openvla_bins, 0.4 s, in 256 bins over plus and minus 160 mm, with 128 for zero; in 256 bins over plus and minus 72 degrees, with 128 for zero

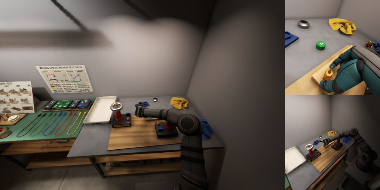R 47 177 827, -16 53 83, 92 -22 32, 20, tips 13 17 104, 13 62 105, 5 37 62. Base. Head -3 34. Camera 1511, 0 -83 -56

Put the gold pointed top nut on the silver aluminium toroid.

128 128 128 128 128 128 14 129 138 128 129 119 128 128 128 128 128 128 128 128 128
